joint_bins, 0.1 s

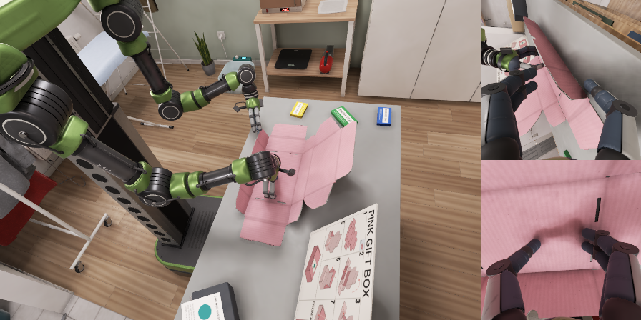R joints -14 15 88 38 -89 113, 548 -39 899, -1 0 -100, -9 -100 0, 63, tips 0 -41 145, 12 40 146, -12 40 147. L joints 22 -5 110 23 -104 -91, 455 192 941, 26 -85 -47, -9 46 -88, 73, tips 0 45 146, 12 -44 146, -12 -44 146. Torso joints 692. Base. Camera 709 -564 1769, -28 57 -78, 96 21 -19

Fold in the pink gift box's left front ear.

128 129 126 128 128 127 127 128 128 128 128 128 128 128 128 128 123 135 123 129 130 126 146 128 128 128 128 128 128 128 128 128 128 128 128 128
